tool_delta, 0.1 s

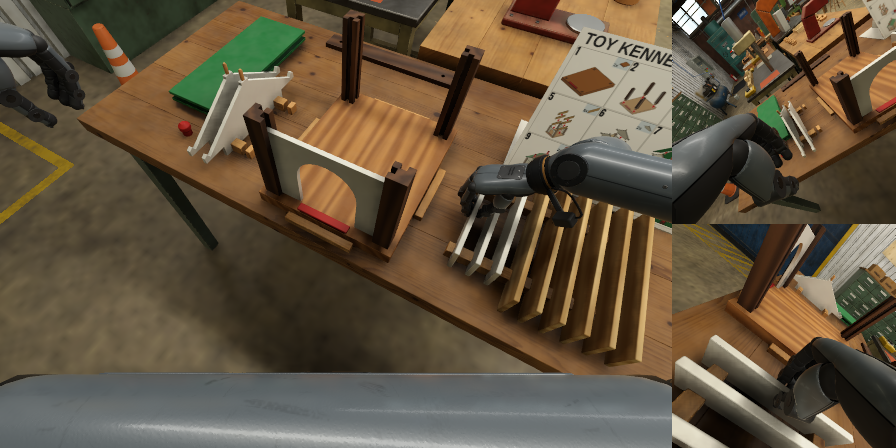R 285 562 354, 0 100 0, -87 0 50, 3, tips 16 37 123, 24 57 124, 6 57 125, -13 57 121. L -381 304 360, 0 100 0, -42 0 -91, 22, tips 17 -27 124, 25 -66 125, 6 -66 124, -14 -66 121. Base. Head 0 60. Camera 615, 0 87 50, 100 0 0

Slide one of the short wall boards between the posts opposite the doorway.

R500500484500500500497t507541477i498477488m500486493r501493497 L500500500t500500500i500500500m500500500r500500500 B500500500
